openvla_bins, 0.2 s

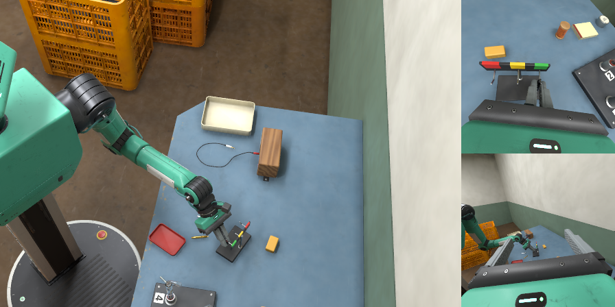R -224 402 1069, 61 -60 52, 79 49 -36, 110. L -18 291 1704, 41 84 36, -70 54 -47, 6. Camera 1664, 5 -55 -84

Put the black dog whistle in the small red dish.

128 128 128 128 128 128 255 126 125 127 134 121 131 0
